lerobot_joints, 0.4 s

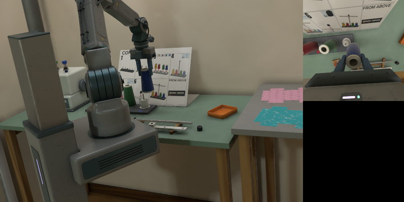R joints -71 35 -38 98 25 56 -6, 439 356 196, 0 -1 -100, 49 -87 1, 45. Torso joints 484. Base. Camera -426 -1098 595, 49 82 -30, 83 -55 -13
{"j1.pos": -70.5, "j2.pos": 34.7, "j3.pos": -37.7, "j4.pos": 98.3, "j5.pos": 24.6, "j6.pos": 55.6, "j7.pos": -6.0, "grip.pos": 41, "t1.pos": 483.8, "forward.pos": 0.0, "left.pos": 0.0, "turn_left.pos": 0.0}

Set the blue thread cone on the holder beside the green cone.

{"j1.pos": -71.5, "j2.pos": 38.1, "j3.pos": -35.9, "j4.pos": 92.9, "j5.pos": 25.3, "j6.pos": 57.2, "j7.pos": -2.2, "grip.pos": 31, "t1.pos": 483.9, "forward.pos": 0.0, "left.pos": 0.0, "turn_left.pos": 0.0}
